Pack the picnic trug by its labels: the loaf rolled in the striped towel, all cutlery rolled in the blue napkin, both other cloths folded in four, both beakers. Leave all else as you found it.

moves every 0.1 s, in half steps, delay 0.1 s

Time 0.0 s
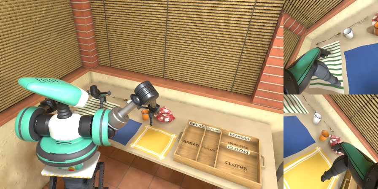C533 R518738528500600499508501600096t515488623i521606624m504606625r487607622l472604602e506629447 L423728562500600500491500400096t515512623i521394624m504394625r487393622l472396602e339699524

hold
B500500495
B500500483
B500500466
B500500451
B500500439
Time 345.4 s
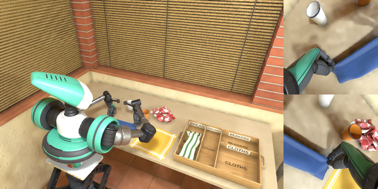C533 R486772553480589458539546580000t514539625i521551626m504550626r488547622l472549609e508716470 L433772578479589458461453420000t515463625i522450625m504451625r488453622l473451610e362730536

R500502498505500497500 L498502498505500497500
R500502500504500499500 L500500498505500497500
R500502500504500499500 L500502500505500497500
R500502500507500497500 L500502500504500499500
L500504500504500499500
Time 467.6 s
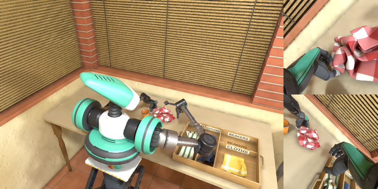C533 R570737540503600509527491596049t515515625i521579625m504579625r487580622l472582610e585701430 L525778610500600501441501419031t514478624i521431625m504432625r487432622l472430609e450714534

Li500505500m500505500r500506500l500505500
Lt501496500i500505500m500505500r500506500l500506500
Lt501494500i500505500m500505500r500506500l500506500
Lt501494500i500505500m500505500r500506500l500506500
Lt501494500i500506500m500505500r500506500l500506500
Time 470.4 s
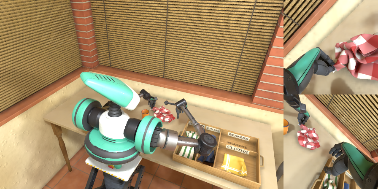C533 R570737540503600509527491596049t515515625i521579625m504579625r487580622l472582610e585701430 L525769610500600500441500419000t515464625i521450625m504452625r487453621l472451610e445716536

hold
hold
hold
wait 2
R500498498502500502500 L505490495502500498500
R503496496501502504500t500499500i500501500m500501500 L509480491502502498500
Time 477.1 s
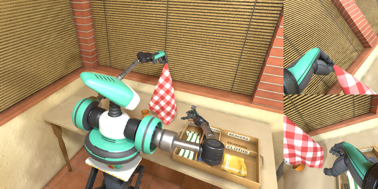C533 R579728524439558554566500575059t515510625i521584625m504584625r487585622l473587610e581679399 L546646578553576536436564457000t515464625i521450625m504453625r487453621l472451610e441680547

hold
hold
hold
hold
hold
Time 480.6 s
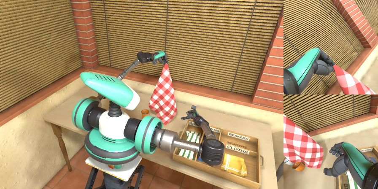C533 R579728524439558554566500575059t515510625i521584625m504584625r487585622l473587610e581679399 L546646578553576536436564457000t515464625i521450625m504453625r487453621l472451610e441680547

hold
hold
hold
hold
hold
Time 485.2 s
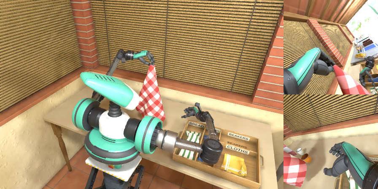C533 R578728530426557534542500591059t515510625i521584625m504584625r487585622l473587610e585691410 L518635547572569492432573506000t515464625i521450625m504453625r487453621l472451610e424691551

R499500506500492500500 L474500498498518498500
L484500499
L494498499500504500500
hold
hold
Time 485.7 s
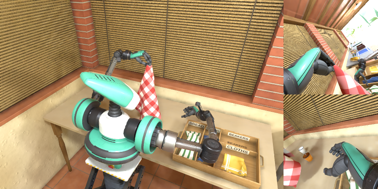C533 R578728531424557531538500593059t515510625i521584625m504584625r487585622l473587610e585692412 L514635547572568485433574512000t515464625i521450625m504453625r487453621l472451610e423692550

hold
L500500500
hold
hold
hold
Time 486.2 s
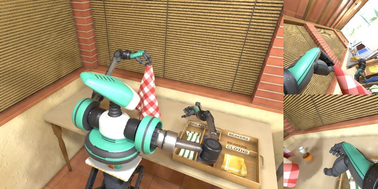C533 R578728531424557531538500593059t515510625i521584625m504584625r487585622l473587610e585692412 L514635547572568485433574512000t515464625i521450625m504453625r487453621l472451610e423692550

R500498500502498500500 L490500500498508500500
R500500502502496498500 L478500501498516500500
R499500506500494500500 L474502500498518498500
R499498508500492500500 L474500500498518498500
R499498506500492500500 L474500498498518498500
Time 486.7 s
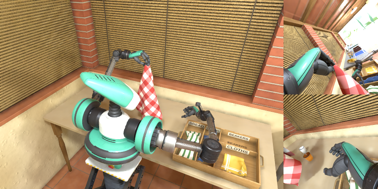C533 R578728532423557529535500594059t515510625i521584625m504584625r487585622l473587610e585694414 L510635546571567477436574518000t514464625i521451625m504453625r487453621l472451610e424694550

R499500506500492500500 L472500498500518498500
R499500506500494500500 L474500498500518498500
R499498506500492500500 L474500500498518498500
R499498506500492500500 L474500500498518498500
R499500506500492500500 L474500498500518498500
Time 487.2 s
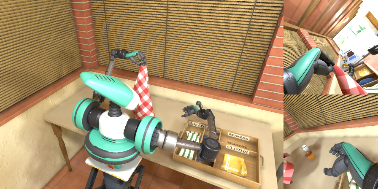C533 R578728533422557524529500596059t515510625i521584625m504584625r487585622l473587610e585696417 L504635546568565467440576527000t514464625i521451625m504453625r487453621l472451610e424695550

R499500504500494500500 L474500498500518500500
R499498506500494500500 L474500498498518500500
R499498506500494500500 L474500498498518498500
R499500506500492500500 L474500498500518498500
R499500506500492500500 L474500498500518498500
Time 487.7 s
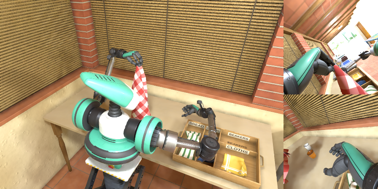C533 R577728534420557519523500597059t515510625i521584625m504584625r487585622l473587610e585698421 L497635545563564456447577535000t514464625i521451625m504453625r487453621l472451610e426696550

R499498506500492500500 L476500498498518498500
R499498506500494500500 L476500498498520500500
R499500506500494500500 L474500498500518500500
R499500504500492500500 L476500498500516498500
R497500504500492498500 L478500499500516498500
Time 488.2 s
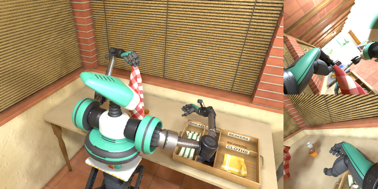C533 R577728536419557514516500599059t515510625i521584625m504584625r487585622l473587610e585700426 L490635544556563446454578543000t514464625i521451625m504453625r487453621l472451610e427695549

R499500504500494498500 L482500499498514500500
R499500504500496500500 L484500497500512500500
L488500498500510500500
R500498502500498500500 L492498499
L496498499
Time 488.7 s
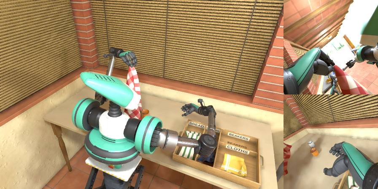C533 R577728536419557509511500599059t515510625i521584625m504584625r487585622l473587610e585701429 L485636543550562439461579548000t514464625i521451625m504453625r487453621l472451610e429694549

L498500500500502500500
L498500500
hold
hold
hold
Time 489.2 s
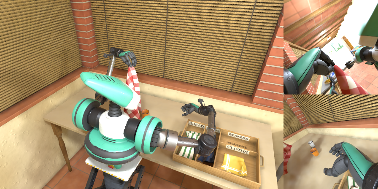C533 R577728537419557509511500599059t515510625i521584625m504584625r487585622l473587610e585701430 L484636543549562438461579548000t514464625i521451625m504453625r487453621l472451610e429694549

hold
hold
hold
hold
hold
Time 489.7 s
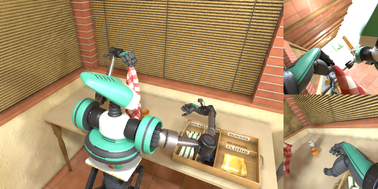C533 R577728537419557509511500599059t515510625i521584625m504584625r487585622l473587610e585701430 L484636543549562438461579548000t514464625i521451625m504453625r487453621l472451610e429694549

hold
hold
hold
hold
hold
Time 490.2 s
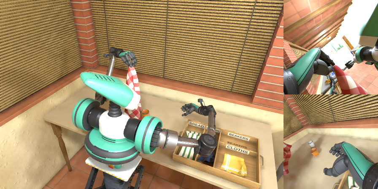C533 R577728537419557509511500599059t515510625i521584625m504584625r487585622l473587610e585701430 L484636543549562438461579548000t514464625i521451625m504453625r487453621l472451610e429694549

hold
hold
hold
hold
hold
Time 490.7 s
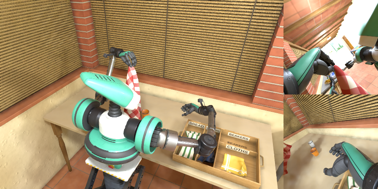C533 R577728537419557509511500599059t515510625i521584625m504584625r487585622l473587610e585701430 L484636543549562438461579548000t514464625i521451625m504453625r487453621l472451610e429694549

hold
hold
hold
hold
hold
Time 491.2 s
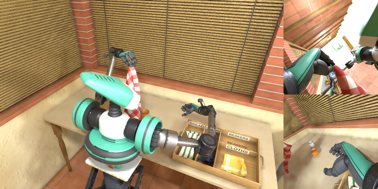C533 R577728537419557509511500599059t515510625i521584625m504584625r487585622l473587610e585701430 L484636543549562438461579548000t514464625i521451625m504453625r487453621l472451610e429694549

hold
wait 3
R488498498502502502500r500499500
R476498496501504506500t500502500i500498500m500498500r500498500l500498500
R465498492503506509500t500504500i500497500m500499500l500497500
R457496491502510511500t500502500m500498500r500498500l500499500
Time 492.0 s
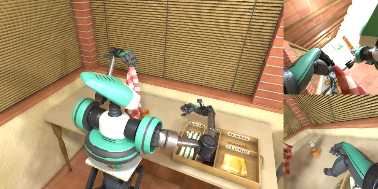C533 R574728536417555511513499599057t515510625i521583625m504583625r487583622l473585610e585701426 L484636543549562438461579548000t514464625i521451625m504453625r487453621l472451610e429694549

R449496492502510512500t500502500m500499500r500497500l500497500
R445494491504512513500t500505500i500497500m500498500r500495500l500496500
R443496491504512513500t500504500i500497500m500495500l500497500
R441496489504512515500m500499500r500496500l500496500
R441496491504512515500m500498500l500500499
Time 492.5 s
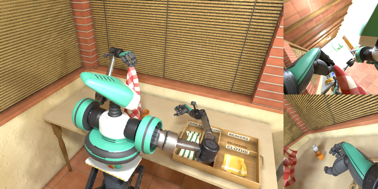C533 R560726534413545521523498597048t515516625i521579625m504579625r487578622l473581610e585698416 L484636543549562438461579548000t514464625i521451625m504453625r487453621l472451610e429694549

R441496491502512514500t500504500i500495500m500495500r500496500l500497500
R441496491502512514500m500495500l500497500
R442496493504510515500t500504500m500495500r500496500l500495500
R442496495504510513500i500499500m500499500
R441496499504510511500t500506499i500498500m500499500l500498500
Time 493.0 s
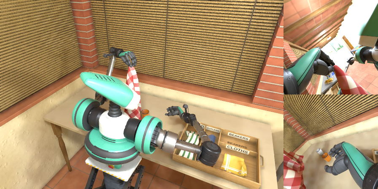C533 R546725532411534531533500595039t515520625i521574625m504575625r487574622l473576609e584696411 L484636543549562438461579548000t514464625i521451625m504453625r487453621l472451610e429694549

R439498500503508509500t500501500i500501500l500499500
R439498502503508507500t500504499i500498500m500498500r500499500l500498500
R440498507503508507500t500500501
R440498507503506507500t500502500i500499500m500499500r500498500
R440498509505506507500t500506499i500498500m500499500l500499500
